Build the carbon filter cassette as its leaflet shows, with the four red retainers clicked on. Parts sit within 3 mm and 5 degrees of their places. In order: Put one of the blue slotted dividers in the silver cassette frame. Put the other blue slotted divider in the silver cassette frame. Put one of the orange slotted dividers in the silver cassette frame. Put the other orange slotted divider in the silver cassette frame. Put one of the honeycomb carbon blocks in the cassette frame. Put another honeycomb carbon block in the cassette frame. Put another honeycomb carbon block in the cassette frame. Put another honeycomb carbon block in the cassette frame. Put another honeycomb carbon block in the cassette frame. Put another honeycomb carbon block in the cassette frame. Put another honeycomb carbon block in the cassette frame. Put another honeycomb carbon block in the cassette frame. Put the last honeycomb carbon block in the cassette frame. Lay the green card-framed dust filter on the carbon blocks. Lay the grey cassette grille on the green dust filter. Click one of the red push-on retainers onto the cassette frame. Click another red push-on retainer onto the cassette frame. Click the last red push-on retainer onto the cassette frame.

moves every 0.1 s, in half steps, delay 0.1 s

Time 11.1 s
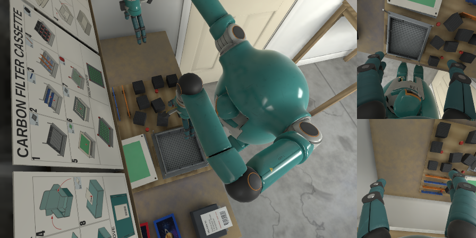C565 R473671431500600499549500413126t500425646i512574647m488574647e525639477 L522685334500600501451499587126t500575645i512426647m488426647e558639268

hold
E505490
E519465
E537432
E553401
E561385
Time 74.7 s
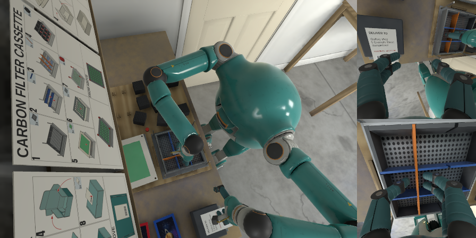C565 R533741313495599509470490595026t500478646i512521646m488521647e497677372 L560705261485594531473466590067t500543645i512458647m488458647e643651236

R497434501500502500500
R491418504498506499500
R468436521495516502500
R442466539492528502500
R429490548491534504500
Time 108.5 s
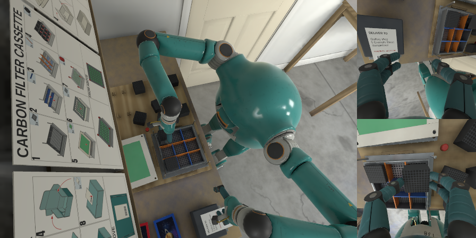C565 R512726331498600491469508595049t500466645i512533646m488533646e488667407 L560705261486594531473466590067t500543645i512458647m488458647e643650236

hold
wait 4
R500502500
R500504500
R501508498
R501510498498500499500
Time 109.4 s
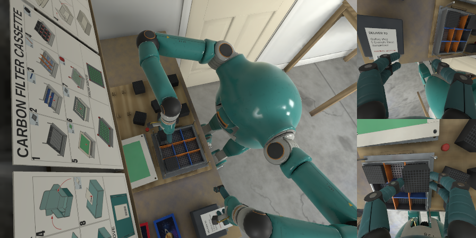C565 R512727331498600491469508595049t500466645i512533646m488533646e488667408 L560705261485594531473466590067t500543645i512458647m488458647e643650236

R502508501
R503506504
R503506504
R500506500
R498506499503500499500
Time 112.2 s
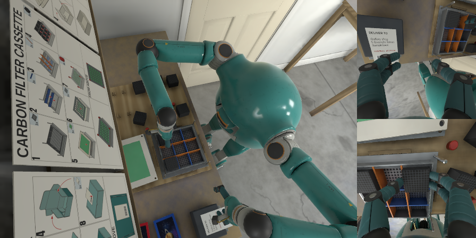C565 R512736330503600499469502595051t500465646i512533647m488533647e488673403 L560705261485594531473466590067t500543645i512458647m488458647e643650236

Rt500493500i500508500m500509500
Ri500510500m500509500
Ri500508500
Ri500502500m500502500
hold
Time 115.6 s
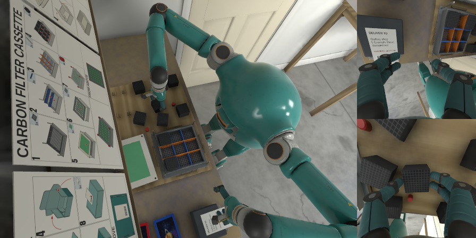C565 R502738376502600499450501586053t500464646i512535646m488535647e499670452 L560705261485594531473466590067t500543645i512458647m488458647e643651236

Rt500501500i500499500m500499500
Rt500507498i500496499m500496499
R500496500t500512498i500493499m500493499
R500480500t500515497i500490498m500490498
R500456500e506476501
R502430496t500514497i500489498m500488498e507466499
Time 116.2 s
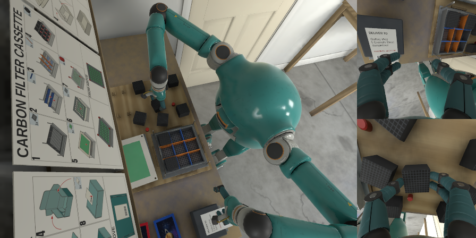C565 R502736376502600499450501586049t500467645i512533646m488533647e499670452 L560705261486594531473466590067t500543645i512458647m488458647e643651236

R506416489500502500500
R519434460500504500500
R533460427497506501500
R541482408497508501500e459494405
R543494405497508501500e464492394
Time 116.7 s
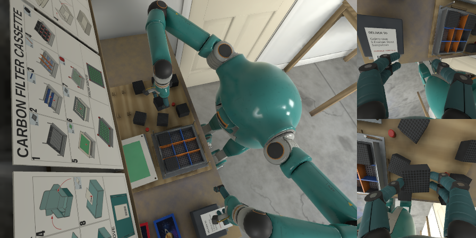C565 R506720368501600498452502588049t500467645i512533646m488533647e496663444 L560705261486594531473466590067t500543645i512458647m488458647e643650236

R544498406497508501500e472492393
R545500404496508503500e480492391
R544500403495508502500
R544500403495510502500
R543498405495510502500
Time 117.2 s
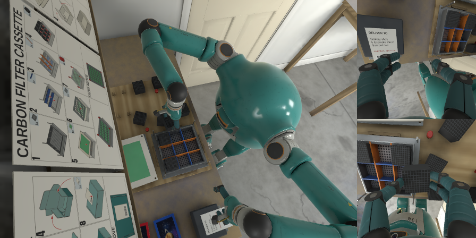C565 R519719342500600496459504591049t500467645i512533646m488533647e490662414 L560705261486594531473466590067t500543645i512458647m488458647e643651236

R545498404495508502500
R545498404495508502500
R544500406496508503500e528490403
R536512422496506503500e527496421
R526524439497504501500e521508441
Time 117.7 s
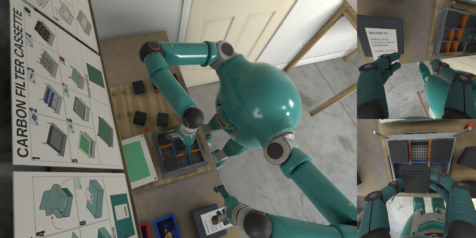C565 R531719316498600493467506594049t500467645i512533646m488533647e494660385 L560705261486594531473466590067t500543645i512458647m488458647e643651236

R514528466
R506524489
R500516500497500501500
hold
R500500500
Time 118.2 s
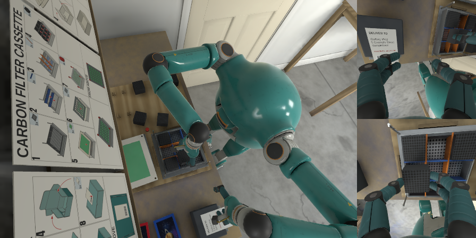C565 R536725308498600492468507595049t500467645i512533646m488533647e497663377 L560705261486594531473466590067t500543645i512458647m488458647e643651236

hold
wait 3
R500502500
R500506500
R501508498
R501508498499502497500
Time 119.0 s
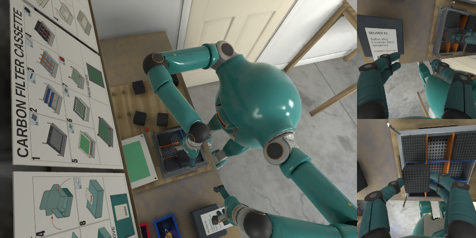C565 R536725308497600491468507595049t500467645i512533646m488533647e497663377 L560705261485594531473466590067t500543645i512458647m488458647e643651236

R499510497
R499510497
R501508498
R501508498
R502508501
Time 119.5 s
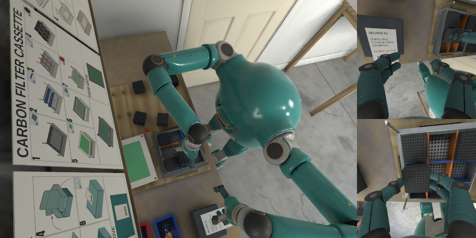C565 R536728307498600491469508595049t500467645i512533646m488533647e497665376 L560705261485594531473466590067t500543645i512458647m488458647e643651236

R503508504
R503506504
R499506502503500499500
R498506499504500497500
R499508497504500497500
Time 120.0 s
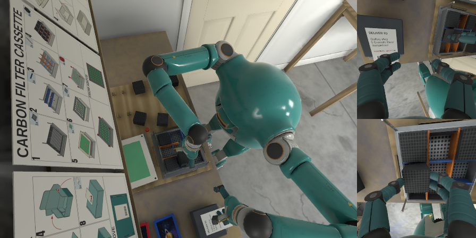C565 R536730308499600492469507595049t500467645i512533646m488533647e496666376 L560705261485594531473466590067t500543645i512458647m488458647e643651236

R499508497504500497500
R499508497505500498500
R499508497506500497500
R499508497507500495500
R499508497
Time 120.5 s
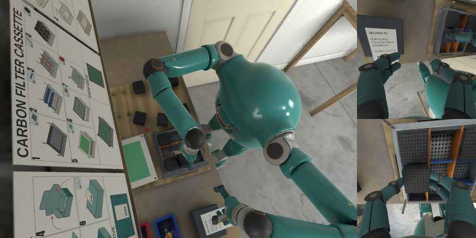C565 R536732307502600497470503595049t500467645i512533646m488533647e497668374 L560705261485594531473466590067t500543645i512458647m488458647e643651236

R499510497503500499500
R498510499
R498510499
R498510499501500498500
R499512497
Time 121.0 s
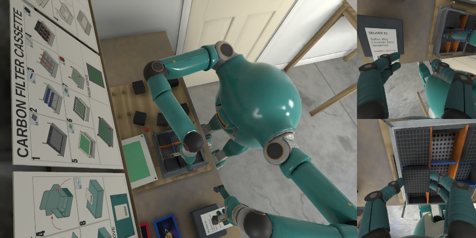C565 R536735306503600499469502595049t500467645i512533646m488533647e497670373 L560705261485594531473466590067t500543645i512458647m488458647e643651236

R501510498
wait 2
R500500500t500512497i500490498m500490498
Rt500505499i500495499m500495499
Rt500499500i500501500m500501500
Rt500499500i500502500m500502500
Rt500498500i500503500m500503500
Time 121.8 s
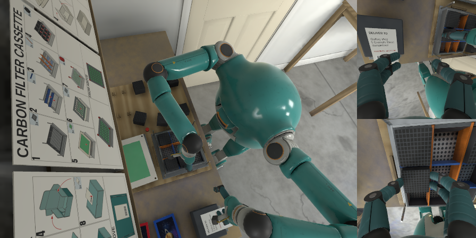C565 R536736306503600500469502595051t500465645i512533646m488533647e497671372 L560705261485594531473466590067t500543645i512458647m488458647e643651236

Rt500497500i500504500m500504500
Rt500492500i500507500m500507500
Rt500494500
hold
hold
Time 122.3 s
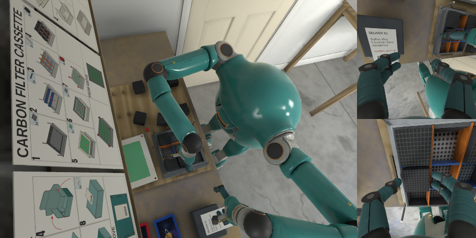C565 R536736306503600500469502595064t500459645i512540647m488540647e497671372 L560705261485594531473466590067t500543645i512458647m488458647e643651236

Rt500499500
R500486500
R500466500
R493448512500502500500
R485440528501506498500
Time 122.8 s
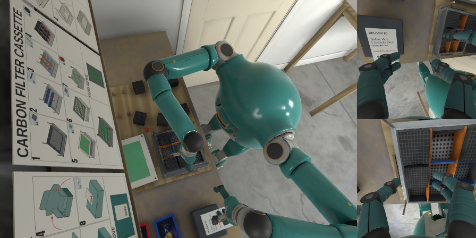C565 R535732306503600499469502595067t500457645i512542646m488542647e497669373 L560705261485594531473466590067t500543645i512458647m488458647e643651236

R474456552500510500500
R462486577502514501500
R456504590502518501500e471496591
R453510591500520500500e476496599
R455510591500518500500
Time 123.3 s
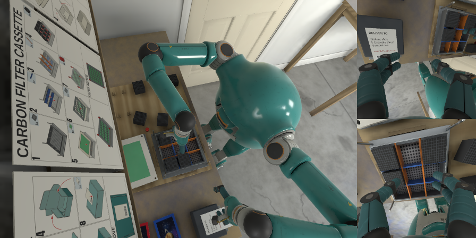C565 R526725324502600499482501598067t500457645i512542646m488542647e492664390 L560705261485594531473466590067t500543645i512458647m488458647e643650236

R455512591503518499500
R456510590503518499500
R457510588502518501500
R460514578502516501500
R466522566502512501500
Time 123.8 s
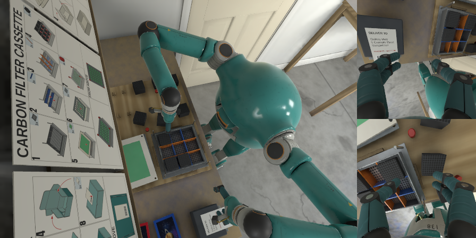C565 R513728348502600499499501600067t500457645i512542646m488542647e489665418 L560705261485594531473466590067t500543645i512458647m488458647e643650236

R477524547502506501500
R486522526
R493514512
hold
hold
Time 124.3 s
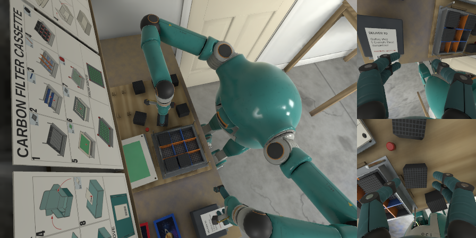C565 R508733357501600500503500600067t500457645i512542646m488542647e491668431 L560705261485594531473466590067t500543645i512458647m488458647e643650236

R500500500500502500500
hold
hold
hold
R502512496t500505500i500495500m500495500e498500495
R503522495e497504494
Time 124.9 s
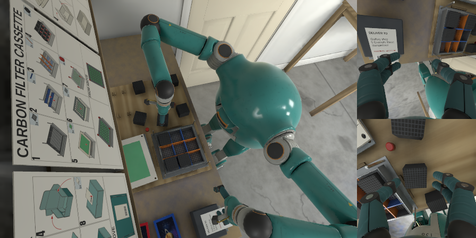C565 R508733357501600500504500600067t500457645i512542646m488542647e491668431 L560705261485594531473466590067t500543645i512458647m488458647e643650236

R502522496t500505500i500495500m500495500
R503518499t500505500i500495500m500495500
R501510498t500505500i500495500m500495500
Rt500505500i500495500m500495500
Rt500505500i500495500m500495500
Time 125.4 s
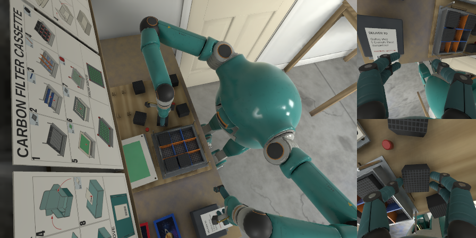C565 R509738357502600500504500600053t500465646i512535647m488535647e490670429 L560705261485594531473466590067t500543645i512458647m488458647e643650236

Rt500504499i500497499m500497499
R500500500t500509498i500493499m500493499
R500496500t500514497i500490498m500490498
R500480500t500513497m500490498
R500458500t500514497i500489498m500488498
R503434499
R508420493
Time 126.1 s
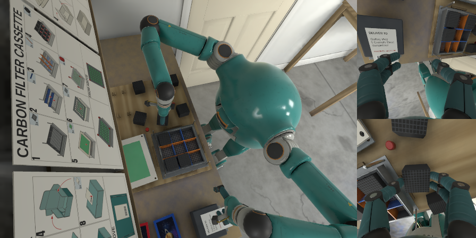C565 R509733357501600500504500600049t500467645i512533646m488533647e491668430 L560705261486594531473466590067t500543645i512458647m488458647e643650236

R527432471497494501500e503462470
R547456448497488501500
R560478432496484503500
R563492425496484503500
R566498424496484503500
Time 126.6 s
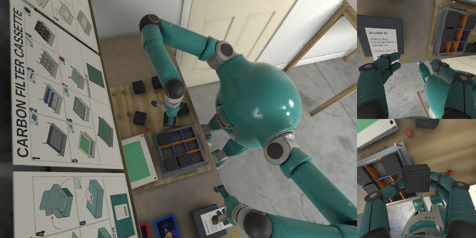C565 R518719347500600498496502600049t500467645i512533646m488533647e490660419 L560705261486594531473466590067t500543645i512458647m488458647e643651236

R566500424496482503500e507490399
R566498424496482503500e515486401
R566498424496484503500e522490401
R566498424495484504500e527492405
R564502428495484502500e534496409
